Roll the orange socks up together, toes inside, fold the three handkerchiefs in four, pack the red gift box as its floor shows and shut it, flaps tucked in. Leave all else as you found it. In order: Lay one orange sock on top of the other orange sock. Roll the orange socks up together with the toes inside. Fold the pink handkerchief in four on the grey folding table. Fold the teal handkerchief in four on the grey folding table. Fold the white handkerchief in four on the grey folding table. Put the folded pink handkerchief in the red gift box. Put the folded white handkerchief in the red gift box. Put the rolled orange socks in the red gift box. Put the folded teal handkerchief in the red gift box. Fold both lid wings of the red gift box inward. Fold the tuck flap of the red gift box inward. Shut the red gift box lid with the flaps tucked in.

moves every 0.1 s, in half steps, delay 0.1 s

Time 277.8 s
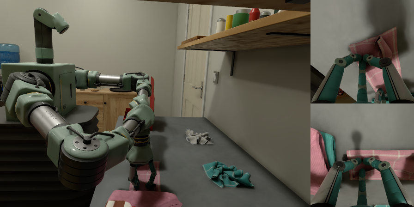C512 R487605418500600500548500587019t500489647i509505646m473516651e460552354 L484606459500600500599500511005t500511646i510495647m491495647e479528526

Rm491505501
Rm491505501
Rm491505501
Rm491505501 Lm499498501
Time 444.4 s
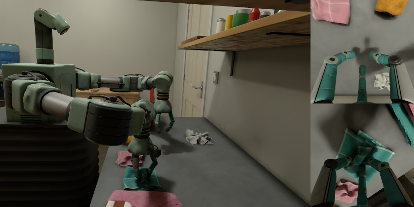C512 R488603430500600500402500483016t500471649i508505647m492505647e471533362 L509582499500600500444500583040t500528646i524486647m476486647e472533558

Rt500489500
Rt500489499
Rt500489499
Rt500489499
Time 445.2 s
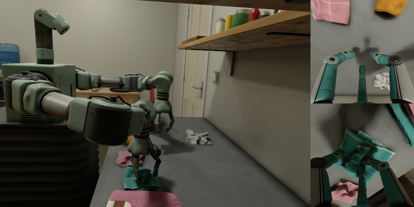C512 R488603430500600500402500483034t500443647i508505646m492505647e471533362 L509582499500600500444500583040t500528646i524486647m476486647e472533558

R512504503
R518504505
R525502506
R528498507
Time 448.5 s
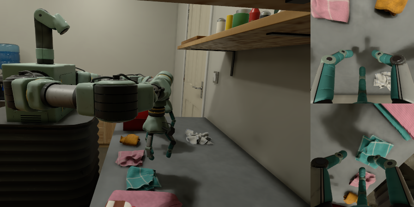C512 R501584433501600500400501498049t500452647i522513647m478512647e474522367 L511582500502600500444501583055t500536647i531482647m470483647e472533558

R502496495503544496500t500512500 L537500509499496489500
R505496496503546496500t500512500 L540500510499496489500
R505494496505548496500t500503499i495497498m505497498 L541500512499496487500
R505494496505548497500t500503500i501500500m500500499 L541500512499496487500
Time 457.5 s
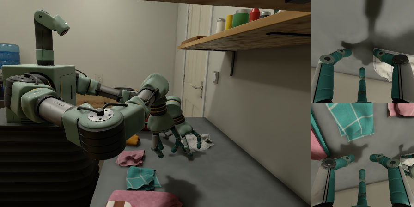C512 R510578430521597515553476581042t500471647i525515647m475515647e468538360 L547603490544590496439533571060t500538646i533481647m468481647e473555543

L479500461t500500501
L481500460
L481500460
L481500460
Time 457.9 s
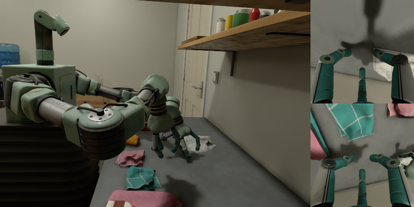C512 R510578430521597515553476581042t500471647i525515647m475515647e468538360 L543603483544590496439534571059t500538647i533481647m468481647e473555540

L480500458
L481500460
L483498464t500502500
L486498471
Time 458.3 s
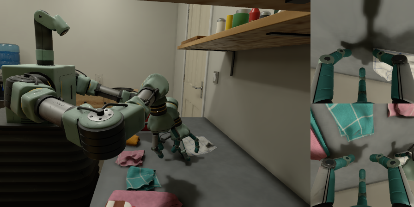C512 R510578430521597515553476581042t500471647i525515647m475515647e468538360 L541603477544590496439533571059t500537647i533481647m468481647e474555536

L489500476
L491500486
hold
hold
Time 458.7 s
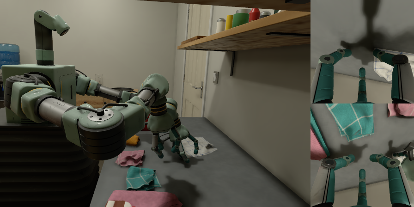C512 R510578430521597515553476581042t500471647i525515647m475515647e468538360 L539603473544590496439533571060t500538646i533481647m468481647e474556534

hold
L496488500498500501500t500497501i496503500m504502500
L495478503499500503500t500496501i495503500m505503500
R500498504 L494458507499500507500t500495500i495503500m505503500
R502498510 L492444515498500510500t500494500i495503500m505503500
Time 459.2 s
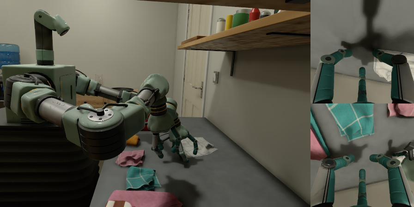C512 R510578430521597515553476581042t500471647i525515647m475515647e468538360 L539602472543590495438533571054t500536647i530483647m470483647e474555534

R508500523501500497500 L480440527498500514500t500495499i496502499m504502499
R514502535 L470440540499500516500t500491497i489506496m511506496
R522506547503500496500 L459448550501500517500t500498500i499501500m501500500
R526510556504500494500 L456454556501500517500i501499501m498499501
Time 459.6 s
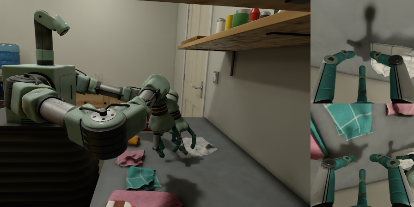C512 R511578431521597515553476581042t500471647i525515647m475515647e470539362 L537595475538592495437530571043t500530647i525485646m475486646e476549537

R531512561506500493500 L451462561502500514500
R533514566506500493500 L450466563502500514500
R535516570507500492500 L447470562502500514500
R534518572506500493500 L447474562502500514500
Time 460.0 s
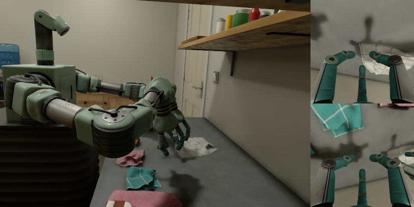C512 R515580440524596517552473581042t500471647i525515647m475515647e474541368 L531589483531595495434525571041t500529647i524486647m475486647e475544546

R535520574505500491500 L448478560502498514500
R535520574506500493500 L449482555501500513500
R535522574506500493500 L453484551503500512500
R532524573504500494500 L455484545501500513500
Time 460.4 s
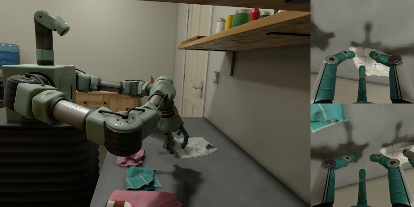C512 R522584452528594520551468580042t500471647i525515647m475515647e478544378 L522585494523597497432518571041t500529647i525486647m475486647e472541554

R532526573504500494500 L458486542502500514500
R530528572 L460488541502500514500
R530530572502500495500 L462490538501500513500
R529532570503500496500 L463490535501500513500
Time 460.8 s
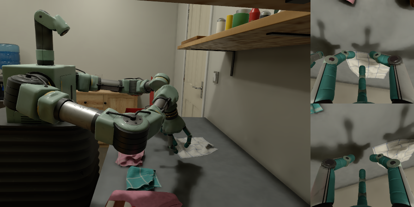C512 R528588463530593522550465579042t500471646i525515647m475515647e481548388 L515583500516599498431513572041t500529647i525486647m475486647e470539561

R529534570502500495500 L466490531501500511500
R527534567503500496500 L467490529501500511500
R524534564503500496500 L470492525502500510500
R521532559 L474494521502500508500
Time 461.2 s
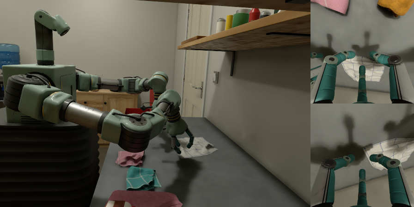C512 R532594475532592523550463579042t500471646i525515647m475515647e483551399 L510582506510599498431508572041t500529647i525486647m475486647e468537565

R517526550 L478496515502500508500
R513520536 L483498510
R507512523
hold
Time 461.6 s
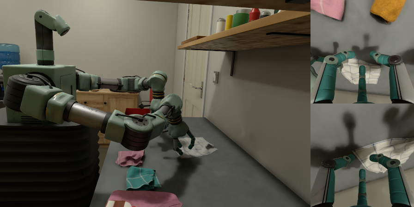C512 R535598482532592524549462578042t500471646i525515647m475515647e483554408 L507582509506600499431505572041t500529647i525486647m475486647e467537568

hold
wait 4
R498496496 L498496496
hold
hold
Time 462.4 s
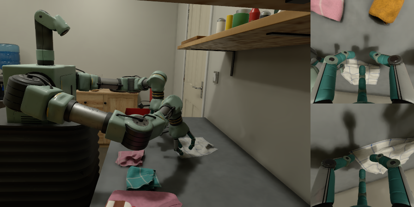C512 R536600485532592524549462578042t500471647i525515647m475515647e483555409 L506582509505600499430504572041t500529647i525486647m475486647e466537568

hold
hold
R499502503
R498506505
R500510509501500497500
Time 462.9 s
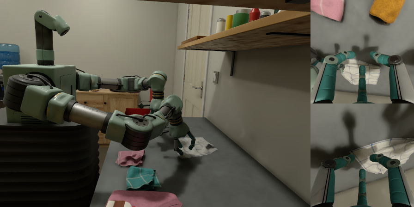C512 R536600484532592524549462578042t500471646i525515647m475515647e483555409 L506582509505600499430504572041t500529647i525486647m475486647e466537568

R500510509
hold
R497502504
hold
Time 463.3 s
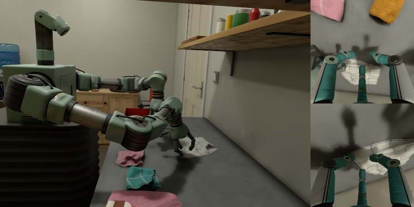C512 R537601486533591524549462578042t500471646i525515647m475515647e483556410 L506582509505600499430504572041t500529647i525486647m475486647e466537568

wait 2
R497498499
R497500499
R497502499
R497504499
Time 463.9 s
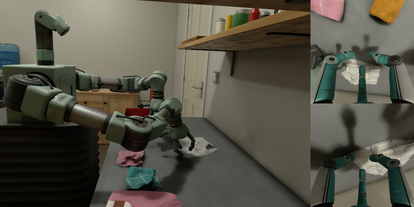C512 R537602486533591524549461578042t500471646i525515647m475515647e483556411 L506582509505600499430504572041t500529647i525486647m475486647e466537568

R497504499
R497504499
R497504499
R497504499501500502500
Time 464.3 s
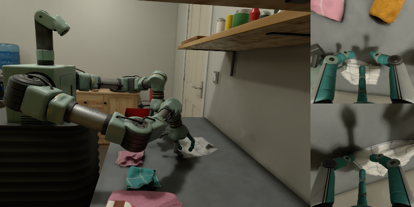C512 R537603486533591524549461578042t500471646i525515647m475515647e483557411 L506582509505600499430504572041t500529647i525486647m475486647e466537568

R497504499
R497504499
R497504499
R497506499
R497496499
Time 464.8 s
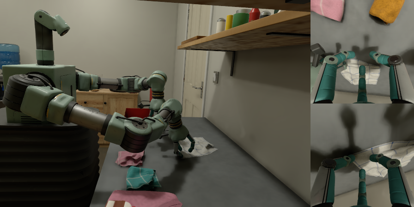C512 R537604486533591524549462578042t500471646i525515647m475515647e482557411 L506582509505600499430504572041t500529647i525486647m475486647e466537568

Rt500499501
Rt500498501
hold
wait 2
R495498494t500499501
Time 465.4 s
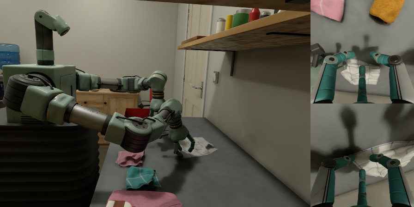C512 R536604486533591524549462578042t500471646i525515647m475515647e482557411 L506582509505600499430504572041t500529647i525486647m475486647e466537568

R495498489
R491500480
R490500474
R486498467t500497501
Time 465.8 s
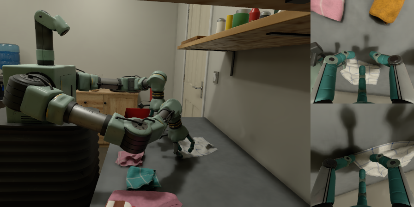C512 R536604485533591524549462578041t500472647i525515647m475515647e482558410 L506582509505600499430504572041t500529647i525486647m475486647e466537568

R487498462
R486498460
R485500458t500496500
R485500458
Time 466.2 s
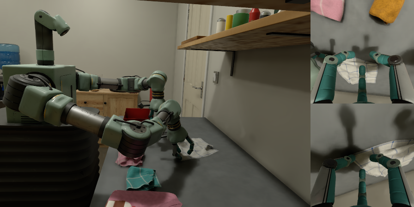C512 R534604479533591524549462578041t500472647i525515647m475515647e482558404 L506582509505600499430504572041t500529647i525486647m475486647e466537568

R485500458
R486498460
R488498459t500496501
R488498459
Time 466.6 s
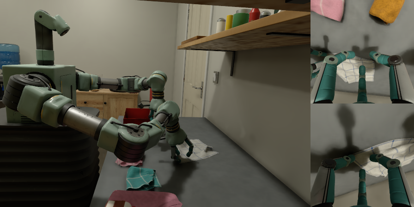C512 R532604474533591524549462578042t500472646i525515647m475515647e480559398 L506582509505600499430504572041t500529647i525486647m475486647e466537568

R487498458
R487498458
R489498459
R491498458
